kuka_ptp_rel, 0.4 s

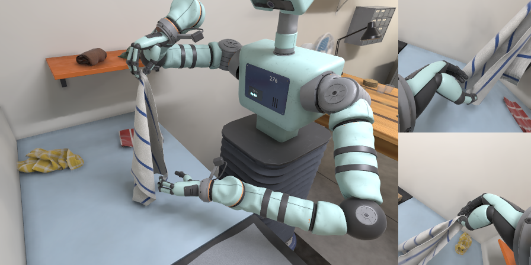R joints 90 37 -35 112 104 -150 132, 514 -61 1210, 31 6 -95, 95 -9 31, 0, tips 13 37 102, 19 47 105, 4 45 104. L joints 41 49 -57 108 -2 -12 144, 485 17 912, 0 -97 -24, -100 0 0, 40, tips 13 -14 105, 18 -66 106, 4 -66 105. Torso joints 236. Base. Camera 731 502 1414, -49 -69 -53, -82 57 3

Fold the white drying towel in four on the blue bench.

R: PTP_REL {A1 0.08, A2 0.03, A3 -0.01, A4 -0.02, A5 0.07, A6 -0.01, A7 0.03}
L: PTP_REL {A1 0.97, A2 -5.13, A3 -1.18, A4 -2.20, A5 -0.65, A6 -2.99, A7 -0.02}
L: GRIP(40.0)
